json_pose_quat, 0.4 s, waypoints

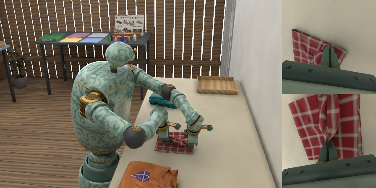R 425 -10 30, 12 40 -91, 22 -91 -37, 3. L 558 -16 31, -11 36 -93, 21 -90 -38, 2. Base. Camera 799 -1363 919, -33 86 -40, 94 35 -3
{"right": {"position": [0.425, -0.010, 0.030], "rotation": [0.196, -0.973, -0.095, -0.079], "gripper": 0.003}, "left": {"position": [0.558, -0.016, 0.031], "rotation": [0.190, -0.975, -0.113, 0.035], "gripper": 0.002}, "base": [0.000, 0.000, 0.000]}

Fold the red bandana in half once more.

{"right": {"position": [0.424, -0.010, 0.031], "rotation": [0.195, -0.973, -0.096, -0.082], "gripper": 0.024}, "left": {"position": [0.559, -0.016, 0.032], "gripper": 0.024}}
